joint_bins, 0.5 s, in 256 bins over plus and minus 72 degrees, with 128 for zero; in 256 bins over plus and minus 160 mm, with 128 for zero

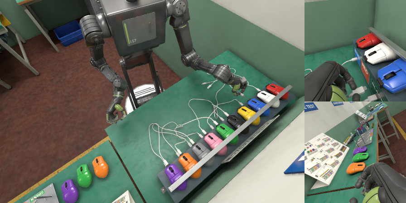R joints -25 12 -14 128 -55 -55 141, 408 -260 105, 92 16 -35, 17 -99 -1, 10, tips 17 29 107, 18 65 108, 6 43 74, -10 40 66, -22 39 59. L joints 18 12 5 102 -32 -95 98, 501 438 100, 51 14 -85, 25 -97 -1, 2, tips 18 -34 106, 18 -58 108, 7 -45 63, -10 -43 55, -22 -42 51. Torso joints 457. Base. Camera 754 -159 855, -47 13 -87, 36 93 -5

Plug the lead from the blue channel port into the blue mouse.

128 128 128 128 128 128 128 27 128 128 128 128 128 128 128 128 128 128 128 128 128 128 128 139 129 125 112 124 124 126 0 128 128 128 128 128 128 128 128 128 128 128 128 128 128 128 128 128 128 128
